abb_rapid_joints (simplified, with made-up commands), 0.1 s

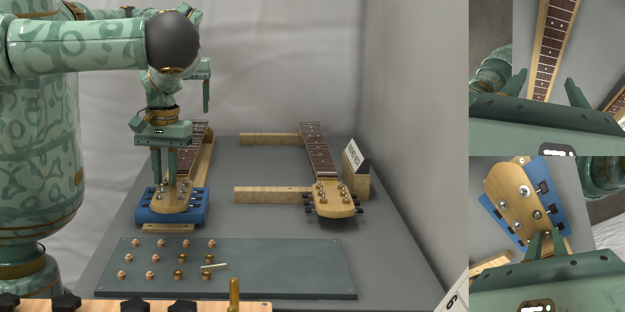R joints 101 3 -110 111 -117 84 7, 322 33 52, 0 -1 -100, -97 23 0, 21. L joints 80 76 -71 134 127 -116 6, 343 314 141, 0 0 -100, 100 0 0, 75. Torso joints 340. Base. Camera 502 -1183 469, -3 96 -29, 100 3 -1
T_ROB_R: MoveAbsJ [101.1,3.1,-110.1,111.1,-117.2,83.5,7.2], v10, fine, tool0;
T_ROB_R: g_MoveTo 21.2;
T_ROB_L: MoveAbsJ [79.8,76.1,-71.0,134.0,127.5,-116.4,5.9], v10, fine, tool0;
T_ROB_L: g_MoveTo 75.2;
Set_torso [339.8];
Set_base [0.0,0.0,0.0];

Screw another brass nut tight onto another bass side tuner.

T_ROB_R: MoveAbsJ [104.2,1.9,-112.6,111.0,-113.3,79.1,-20.7], v150, fine, tool0;
Set_base [0.0,-0.1,0.0];
